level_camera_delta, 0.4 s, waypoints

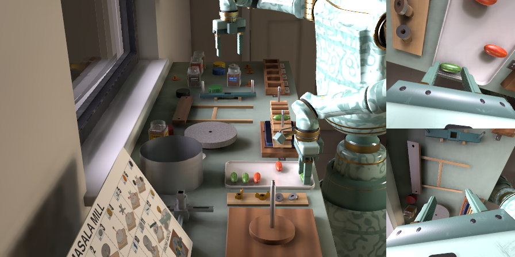R 115 524 1908, 0 100 -1, 96 0 29, 71. L 297 749 1350, 0 100 1, -3 -1 100, 52. Base. Camera 774, -2 40 92, 100 4 0

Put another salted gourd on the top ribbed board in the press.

R500500500 L500484500500500500497 B500500500
